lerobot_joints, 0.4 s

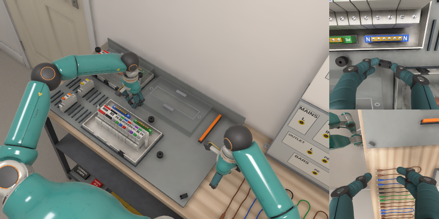R joints 147 110 -84 126 122 -107 67, 344 -337 203, 1 0 -100, 96 -28 1, 55, tips 0 -37 146, 12 36 147, -12 36 147. L joints 138 44 -109 69 -60 76 115, 616 95 53, 0 0 -100, 35 94 0, 28, tips 0 23 146, 12 -18 147, -12 -28 147. Torso joints 351. Base. Camera -137 -274 1126, 57 17 -80, 35 -93 6
{"right_j1.pos": 147.3, "right_j2.pos": 110.4, "right_j3.pos": -83.6, "right_j4.pos": 126.1, "right_j5.pos": 121.7, "right_j6.pos": -107.3, "right_j7.pos": 66.9, "right_grip.pos": 44, "right_thumb_x.pos": 0.0, "right_thumb_y.pos": -36.6, "right_thumb_z.pos": 145.5, "right_index_x.pos": 11.5, "right_index_y.pos": 35.8, "right_index_z.pos": 146.7, "right_middle_x.pos": -11.5, "right_middle_y.pos": 35.7, "right_middle_z.pos": 146.8, "left_j1.pos": 137.6, "left_j2.pos": 44.3, "left_j3.pos": -109.3, "left_j4.pos": 69.3, "left_j5.pos": -59.7, "left_j6.pos": 76.0, "left_j7.pos": 114.9, "left_grip.pos": 23, "left_thumb_x.pos": 0.0, "left_thumb_y.pos": 22.7, "left_thumb_z.pos": 145.7, "left_index_x.pos": 11.5, "left_index_y.pos": -17.7, "left_index_z.pos": 147.1, "left_middle_x.pos": -11.5, "left_middle_y.pos": -28.0, "left_middle_z.pos": 146.9, "t1.pos": 350.9, "forward.pos": 0.0, "left.pos": 0.0, "turn_left.pos": 0.0}

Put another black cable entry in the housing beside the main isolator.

{"right_j1.pos": 147.3, "right_j2.pos": 110.5, "right_j3.pos": -83.7, "right_j4.pos": 126.1, "right_j5.pos": 121.7, "right_j6.pos": -107.3, "right_j7.pos": 66.8, "right_grip.pos": 44, "right_thumb_x.pos": 0.0, "right_thumb_y.pos": -36.0, "right_thumb_z.pos": 145.1, "right_index_x.pos": 11.5, "right_index_y.pos": 36.1, "right_index_z.pos": 146.7, "right_middle_x.pos": -11.5, "right_middle_y.pos": 36.0, "right_middle_z.pos": 146.8, "left_j1.pos": 141.0, "left_j2.pos": 41.1, "left_j3.pos": -107.7, "left_j4.pos": 71.3, "left_j5.pos": -58.2, "left_j6.pos": 77.5, "left_j7.pos": 121.2, "left_grip.pos": 10, "left_thumb_x.pos": 0.0, "left_thumb_y.pos": 15.6, "left_thumb_z.pos": 145.0, "left_index_x.pos": 11.5, "left_index_y.pos": -11.9, "left_index_z.pos": 145.2, "left_middle_x.pos": -11.5, "left_middle_y.pos": -28.0, "left_middle_z.pos": 147.1, "t1.pos": 350.9, "forward.pos": -0.1, "left.pos": 0.0, "turn_left.pos": 0.0}
